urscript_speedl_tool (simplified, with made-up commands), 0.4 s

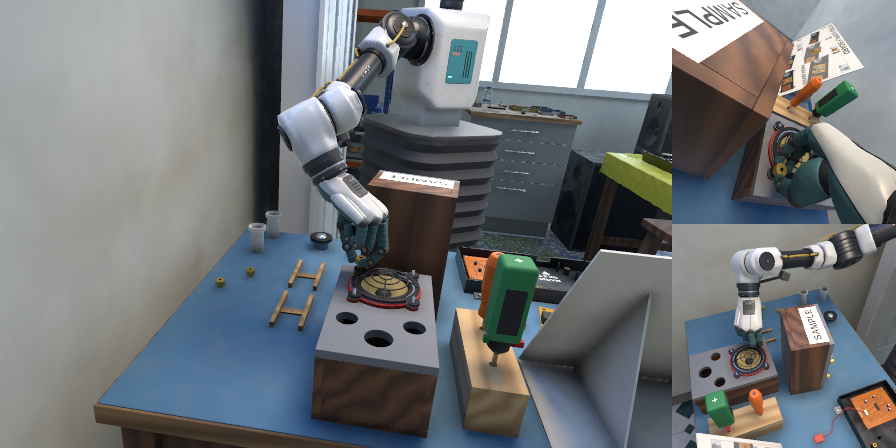R 59 317 672, -1 100 0, 90 1 -44, 7, tips 13 37 123, 23 61 125, 5 58 123, -10 40 64, -21 39 58. Base. Camera 456, 2 36 93, 100 -7 0

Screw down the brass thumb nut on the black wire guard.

speedl(in_tool([0.006, 0.001, -0.001, 0.00, 0.00, 1.55]), a=5)
rq_move(255)
set_thumb([0.000, -0.019, 0.018])
set_index([0.001, 0.006, 0.006])
set_middle([0.002, 0.007, 0.007])
set_ring([0.000, 0.000, -0.007])
set_little([0.002, 0.001, -0.006])
set_base([0.000, 0.000, 0.000])
